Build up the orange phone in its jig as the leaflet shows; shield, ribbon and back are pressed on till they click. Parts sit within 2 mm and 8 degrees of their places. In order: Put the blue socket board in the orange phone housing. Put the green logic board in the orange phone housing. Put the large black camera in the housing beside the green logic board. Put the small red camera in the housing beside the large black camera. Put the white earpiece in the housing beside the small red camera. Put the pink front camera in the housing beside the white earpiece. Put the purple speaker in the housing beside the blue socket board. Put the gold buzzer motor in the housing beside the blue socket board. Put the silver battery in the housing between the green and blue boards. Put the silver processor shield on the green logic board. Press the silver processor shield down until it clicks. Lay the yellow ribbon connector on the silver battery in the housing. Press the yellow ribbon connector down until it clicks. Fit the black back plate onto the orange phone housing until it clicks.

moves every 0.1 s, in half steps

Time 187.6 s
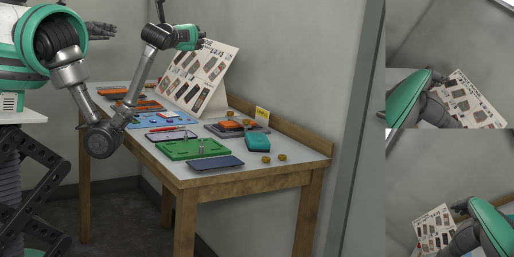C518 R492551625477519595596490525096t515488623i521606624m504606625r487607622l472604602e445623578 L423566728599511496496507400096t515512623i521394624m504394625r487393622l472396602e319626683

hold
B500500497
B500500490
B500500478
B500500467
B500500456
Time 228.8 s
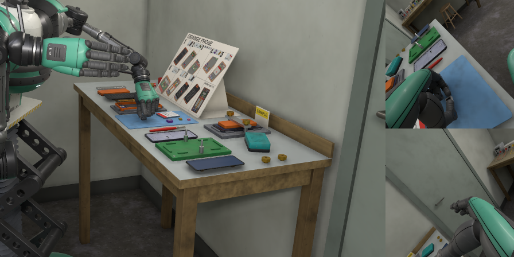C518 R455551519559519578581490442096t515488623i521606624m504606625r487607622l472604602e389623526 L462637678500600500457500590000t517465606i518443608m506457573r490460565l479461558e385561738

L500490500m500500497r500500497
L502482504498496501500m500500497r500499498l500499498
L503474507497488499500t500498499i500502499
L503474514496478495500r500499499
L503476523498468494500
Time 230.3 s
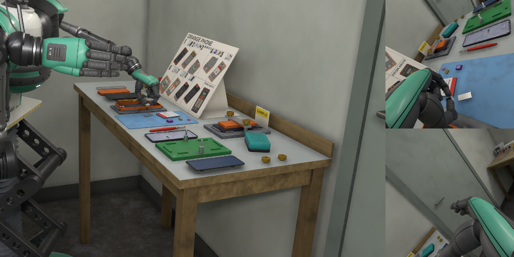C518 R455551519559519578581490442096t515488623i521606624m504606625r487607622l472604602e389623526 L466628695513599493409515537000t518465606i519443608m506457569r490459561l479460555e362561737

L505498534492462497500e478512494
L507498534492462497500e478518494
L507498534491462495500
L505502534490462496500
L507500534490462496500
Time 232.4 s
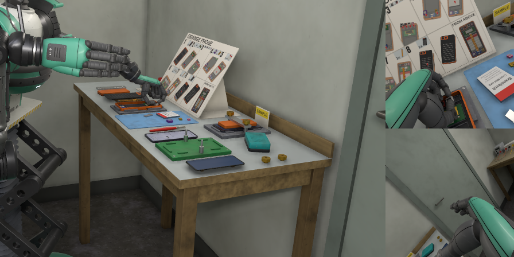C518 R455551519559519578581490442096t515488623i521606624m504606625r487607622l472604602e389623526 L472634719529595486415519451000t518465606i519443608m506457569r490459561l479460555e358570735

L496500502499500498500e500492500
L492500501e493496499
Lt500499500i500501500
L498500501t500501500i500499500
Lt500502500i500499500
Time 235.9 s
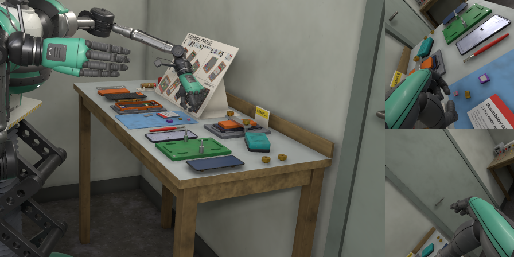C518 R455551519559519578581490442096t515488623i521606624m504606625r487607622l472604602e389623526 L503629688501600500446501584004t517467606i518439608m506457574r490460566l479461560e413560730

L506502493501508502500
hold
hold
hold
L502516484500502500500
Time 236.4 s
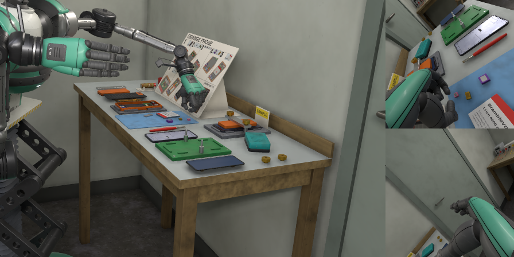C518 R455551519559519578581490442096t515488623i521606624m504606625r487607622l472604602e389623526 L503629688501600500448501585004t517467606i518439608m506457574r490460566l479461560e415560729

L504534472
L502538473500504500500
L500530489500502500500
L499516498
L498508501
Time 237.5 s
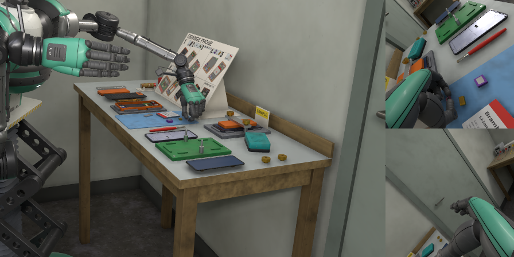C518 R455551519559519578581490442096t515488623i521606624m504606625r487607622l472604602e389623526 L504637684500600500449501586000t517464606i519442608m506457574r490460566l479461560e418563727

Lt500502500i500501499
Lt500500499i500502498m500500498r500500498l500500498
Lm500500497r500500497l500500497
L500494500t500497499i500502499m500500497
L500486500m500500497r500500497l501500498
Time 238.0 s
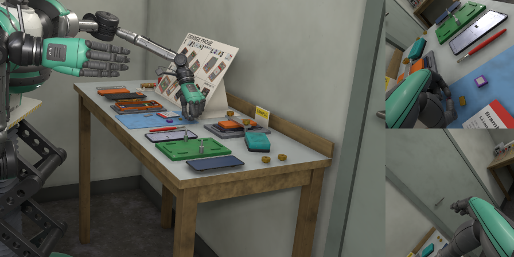C518 R455551519559519578581490442096t515488623i521606624m504606625r487607622l472604602e389623526 L504636684500600500449501586000t517465606i519444607m507457571r490460564l479461557e417563727

L495476504502510499500m500500497l501499498
L491472510504520500500r500499498
L483472518507530501500t501498499m500499498l500499499
L478476520507536501500
L473482524507540501500
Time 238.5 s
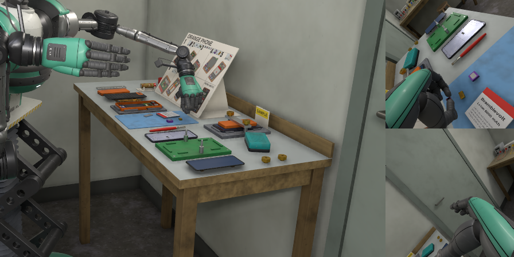C518 R455551519559519578581490442096t515488623i521606624m504606625r487607622l472604602e389623526 L500630687501600504469496595000t518465606i519444608m507456568r490459561l479460555e417561727

L474486526507542501500
L472490527510542503500e506490498
L471492525510542503500e509490496
L471492525509540505500
L472494527509540505500
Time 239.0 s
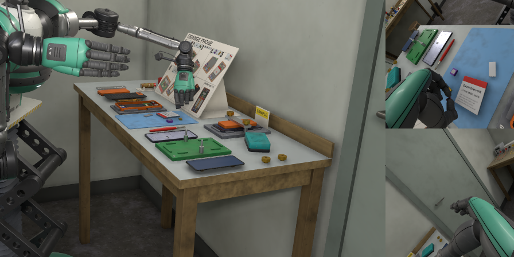C518 R455551519559519578581490442096t515488623i521606624m504606625r487607622l472604602e389623526 L493628694502599511505489599000t518465606i519444608m507456568r490459561l479460555e417560727

L470496527509540505500
L470498527509540505500
L470498527509540507500
L472498527509540507500
L472498527510540509500
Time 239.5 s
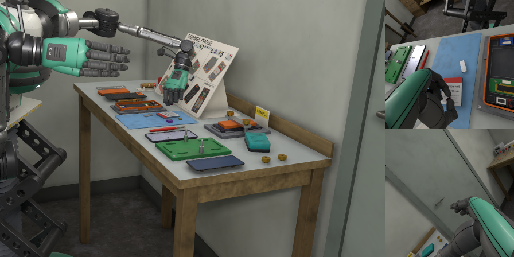C518 R455551519559519578581490442096t515488623i521606624m504606625r487607622l472604602e389623526 L486627701503598518539482590000t518465606i519444608m507456568r490459561l479460555e418559727

L470500527510540509500
L470502527510540509500e501490497
L470502527510540509500
L472500527510540509500
L471504525511540511500
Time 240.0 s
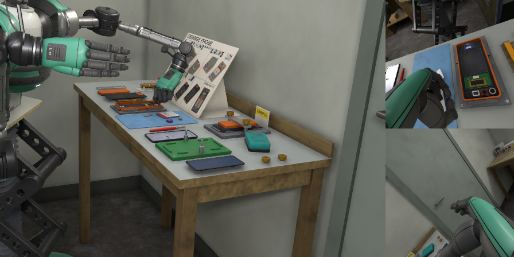C518 R455551519559519578581490442096t515488623i521606624m504606625r487607622l472604602e388623526 L479628708503597525566479572000t518465606i519444608m507456568r490459561l479460555e419558726

L471504525509538511500
L471508525509538511500
L473512524509534511500
L478514520508528510500
L487510512
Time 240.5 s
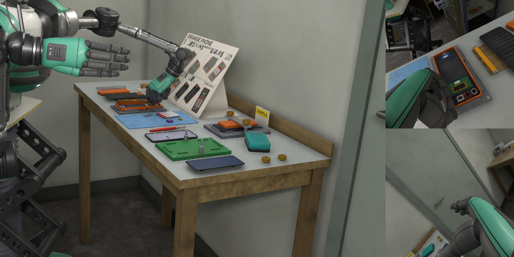C518 R455551519559519578581490442096t515488623i521606624m504606625r487607622l472604602e388623526 L473630714504595531586481547000t518465606i519444608m507456568r490459561l479460555e418559727

L495504504501506502500
hold
hold
L502506504503498501500
L504512509
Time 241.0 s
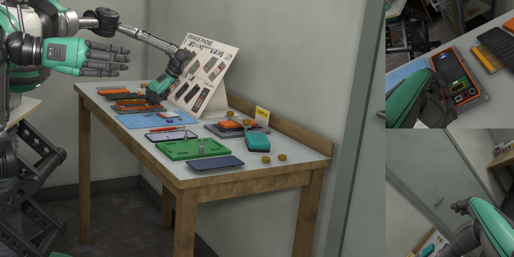C518 R455551519559519578581490442096t515488623i521606624m504606625r487607622l472604602e388623526 L472631715504595532588482545000t518465606i519444608m507456568r490459561l479460555e418559727

L501516508502500499500
L502512504
L500508500502500499500
hold
L498502496
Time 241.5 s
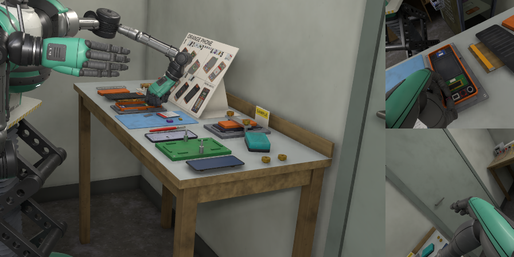C518 R455551519559519578581490442096t515488623i521606624m504606625r487607622l472604602e388623526 L473634716504594534587481544000t518465606i519444608m507456568r490459561l479460555e419560726

L497502493i500501500
Lt500499500
Lt500501500i500499500
Lt500502500i500498500
Lt500503500i500497500
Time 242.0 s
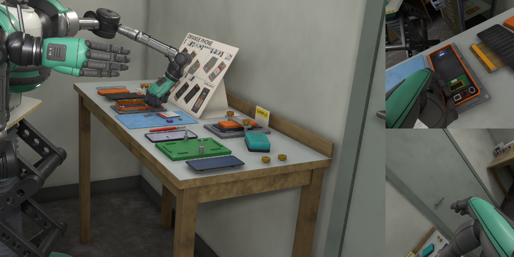C518 R455551519559519578581490442096t515488623i521606624m504606625r487607622l472604602e388623526 L472634715504594534587481545002t518466606i519442608m507456568r490459561l479460555e419560726

Lt500503501i500497500
Lt499503501
Lt499503501i499498500
L500498500
L500490500t500503500
L502480495498500501500t500505500i500497500m500500501r500500501
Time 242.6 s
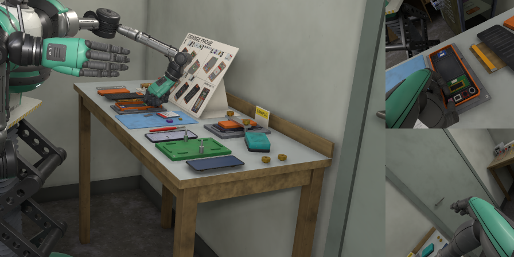C518 R455551519559519578581490442096t515488623i521606624m504606625r487607622l472604602e388623526 L472633715504594534587481545007t518470606i518439608m507456568r490459561l479460555e419560726

L511466474492502501500t500503500i500495500m500500503r500500502l500500502
L521458450486502502500m500501504r500501503e519486488
L529464428481502501500m500501504r500500502e532486478
L533478417479502502500m500500503r500500502l500500502
L536488409477502503500i499500500r500500502
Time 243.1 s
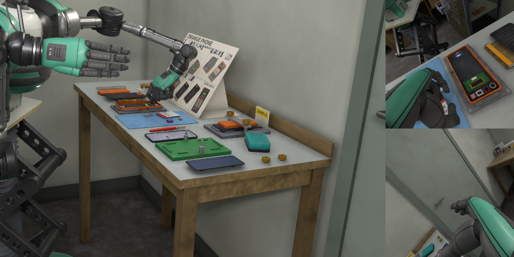C518 R455551519559519578581490442096t515488623i521606624m504606625r487607622l472604602e389623526 L477626702503598522588487545012t518473606i518434608m507457573r490460564l478460558e424557723

L535496410478502505500
L535502410479502502500l501501501
L534504413479502502500
L529508423481502501500e535508460
L524508438486502502500
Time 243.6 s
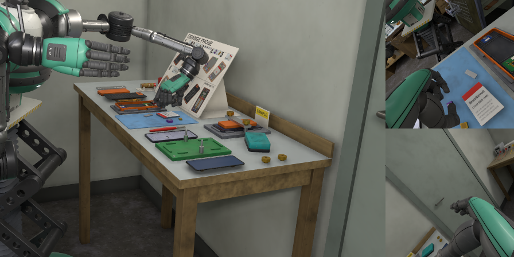C518 R455551519559519578581490442096t515488623i521606624m504606625r487607622l472604602e389623526 L485626679500600504590498545012t518473606i517434608m507456574r490460566l479461559e434561712

L513504464491502499500
hold
L500498500
hold
hold
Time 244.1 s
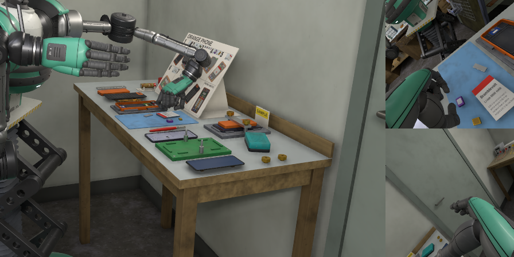C518 R455551520559519578581490442096t515488623i521606624m504606625r487607622l472604602e389623526 L487627674500600500590500544012t518473606i517434608m507456574r490460566l479461559e437561709

L497526503
L495550509
L493554509
L496536506
L498520501
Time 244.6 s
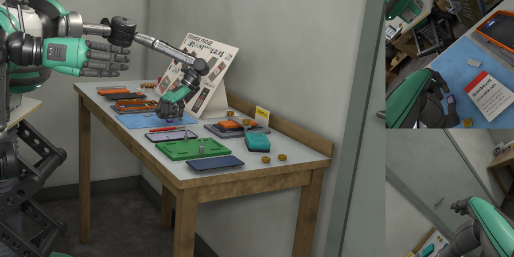C518 R455551520559519578581490442096t515488623i521606624m504606625r487607622l472604602e389623526 L487636676500600500590500544012t518473606i517434608m507456574r490460566l479461559e436565709

hold
hold
hold
Lt500495500i501505500
L500500500
Li501505500
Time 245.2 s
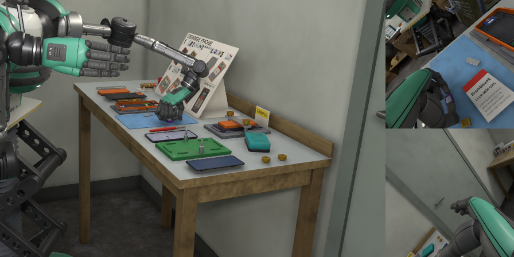C518 R455551519559519578581490442096t515488623i521606624m504606625r487607622l472604602e389623526 L487637676500600500590500544008t518469607i518438608m507456574r490460566l479461559e437565709

Lt499500500i500501500
Lt500500499i500502499m500500499r500500499l500500499
Lm500500497r500500497l500500498
L500496500t500498499i500503499l500500497
L500490500m500500497r500500497
L493478505501500502500m500500498r500499498l500499498
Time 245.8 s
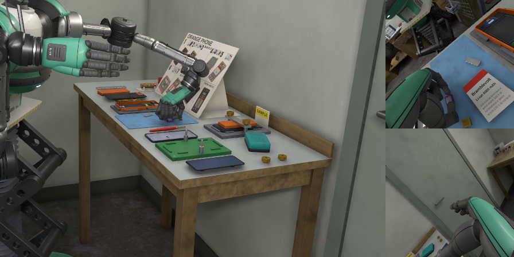C518 R455551519559519578581490442096t515488623i521606624m504606625r487607622l472604602e389623526 L487636675500600500590500544007t518469607i518438608m507456570r490460563l479461557e436565709

L479466513502500504500m500500498r500499498
L459462527504500505500e470476538
L438466545505500507500e455476553
L423474555506498510500e444482558
L416482558505498511500e437490558
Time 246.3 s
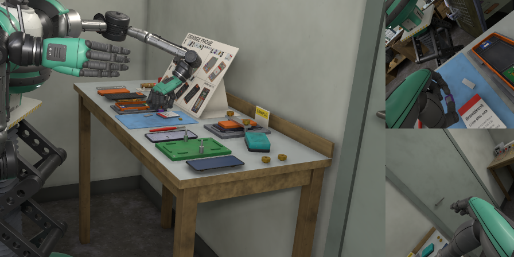C518 R455551519559519578581490442096t515488623i521606624m504606625r487607622l472604602e389623526 L475628684496600504590502544007t518469607i518438608m507456569r490459561l478460555e428561719

L414488559505500511500e435492552
L412494560507500512500
L415496561507498512500
L415502561507498512500
L417504560506500510500
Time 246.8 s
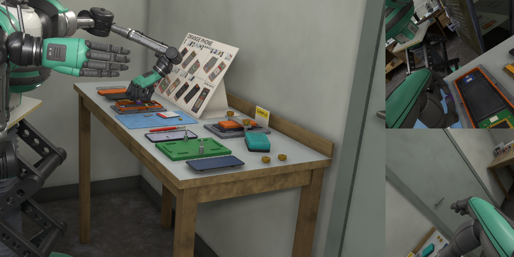C518 R455551519559519578581490442096t515488623i521606624m504606625r487607622l472604602e388623526 L453627699487599509589508545007t518469607i518438608m507456569r490459561l478460555e410560731

L416508558506500510500
L424512551506500510500
L441516539
L465514525502500506500
L486510512
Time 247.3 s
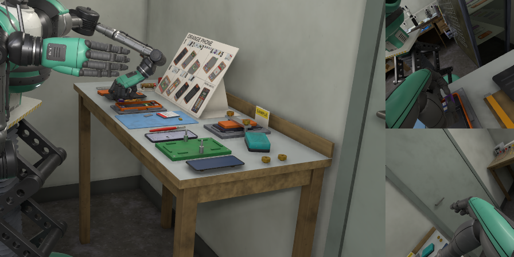C518 R455551519559519578581490442096t515488623i521606624m504606625r487607622l472604602e389623526 L437630710481597513588511545007t518469607i518438608m507456569r490459561l478460555e396560736

hold
hold
L499498498
hold
L500500500
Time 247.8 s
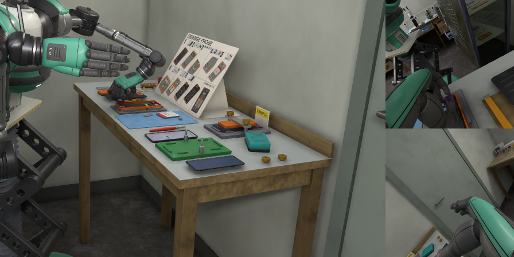C518 R455551519559519578581490442096t515488623i521606624m504606625r487607622l472604602e389623526 L436630711480597513588512546007t518469607i518438608m507456569r490459561l478460555e396560736

L499510503
L497520503502498499500
L496518502
L498510501
L504502498
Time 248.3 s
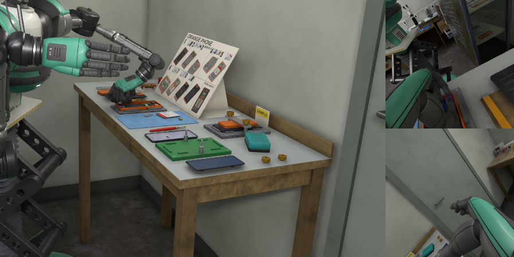C518 R455551520559519578581490442096t515488623i521606624m504606625r487607622l472604602e388623526 L436634711480597514588511546007t518469607i518438608m507456569r490459561l478460555e397561736

L507500497t500499499
Lt500499500i500501500
Lt500501500i500499500
Lt500502500i500498500
Lt500503500i500497500
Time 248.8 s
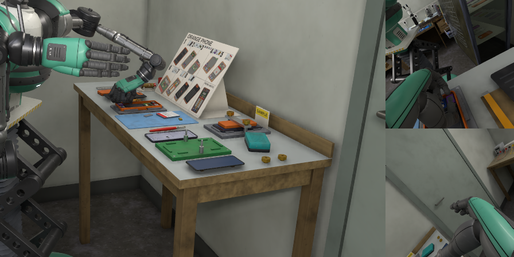C518 R455551519559519578581490442096t515488623i521606624m504606625r487607622l472604602e388623526 L437634711480597514588511547008t518470607i518438608m507456569r490459561l478460555e398561736

Lt500503500i500496500m500500502r500500502l500500501
Lm500500504l500500502
Lm500500504r500501503
L500498500m500500503r500500502l500500502
L500490500r500500502
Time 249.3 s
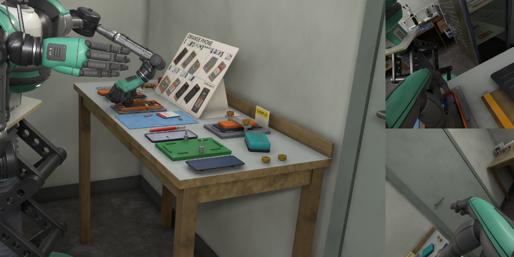C518 R455551519559519578581490442096t515488623i521606624m504606625r487607622l472604602e388623526 L437634711480597514588511546013t518473607i518434608m507456573r490460564l478460558e398561736

L502480499500498500500t500497500i500502500m499500502r500500502l501501502
L515474494501488497500t500497499i500503499m499500500r500500501l501501501
L530476488504478494500t500498500i500502500m500500501r500500501l501501501
L544482482505468491500t500499499i500502499m500500499r500500499
L552486479504464490500t499500500i499500500m500500501r500500501
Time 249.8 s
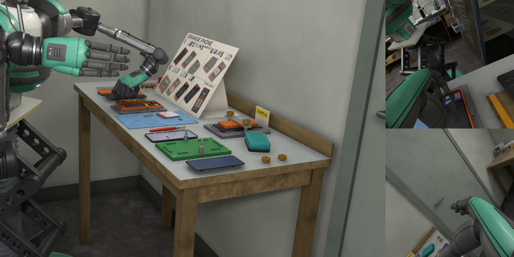C518 R455551519559519578581490442096t515488623i521606624m504606625r487607622l472604602e388623526 L442629709482597513581507558009t518470606i518436608m506456574r490460566l479461560e398560736

L556492479504464490500i500500499
L556494479504464490500i500499500
L556496477503464490500
L556496477503462490500t501500500e521492494
L556498477503462490500r500500499
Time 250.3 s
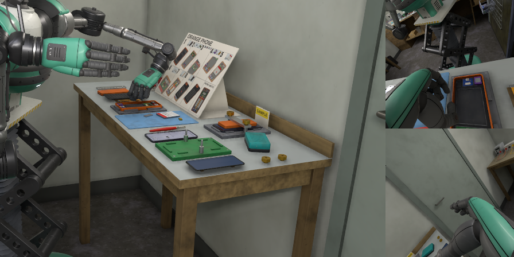C518 R455551519559519578581490442096t515488623i521606624m504606625r487607622l472604602e389623526 L456627703485598511559500581009t517470606i518435608m506456575r490460567l479461560e404560734

L556498477504462488500i500501500
L556500477503464490500
L556500477503464490500
L556500477503464490500
L556500477502462488500
